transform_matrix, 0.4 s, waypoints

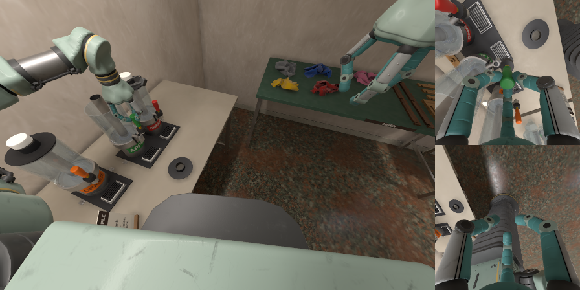R 381 -253 1353, 0 0 -100, -82 -58 0, 32, tips 0 -24 147, 21 12 146, -21 12 146. L 485 381 1131, 0 0 -100, -26 -97 0, 19, tips 0 18 146, 16 -9 146, -15 -8 146. Base. Camera 91 6 1527, 59 6 -81, 10 -100 0
right matrix: 0.579 -0.815 0.003 0.381 -0.815 -0.579 0.002 -0.253 0.000 -0.004 -1.000 1.353; gripper: 0.032; thumb: 0.000 -0.024 0.147; index: 0.021 0.012 0.146; middle: -0.021 0.012 0.146
left matrix: 0.967 -0.255 -0.002 0.485 -0.255 -0.967 0.002 0.381 -0.002 -0.002 -1.000 1.131; gripper: 0.019; thumb: 0.000 0.018 0.146; index: 0.016 -0.009 0.146; middle: -0.015 -0.008 0.146
base: 0.000 0.000 0.000

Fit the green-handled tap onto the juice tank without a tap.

right matrix: 0.579 -0.815 0.001 0.383 -0.815 -0.579 0.001 -0.251 0.000 -0.002 -1.000 1.353; index: 0.021 0.012 0.147; middle: -0.020 0.013 0.146
left matrix: 0.967 -0.255 -0.011 0.487 -0.255 -0.967 0.003 0.382 -0.011 0.000 -1.000 1.129; gripper: 0.004; thumb: 0.000 0.003 0.139; index: -0.001 0.002 0.136; middle: 0.003 0.004 0.136
base: 0.002 0.000 -0.001
